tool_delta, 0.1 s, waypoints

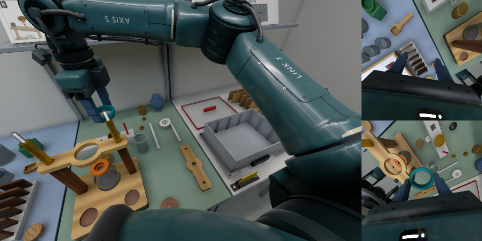R -213 225 290, 0 100 1, -6 -1 100, 58. L -474 308 163, 8 98 19, 94 -1 -35, 68. Base. Head -23 42. Camera 1271, 0 67 74, 100 0 0

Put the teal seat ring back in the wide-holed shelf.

R525437504501500500492 L500500499500500501500 B500500500
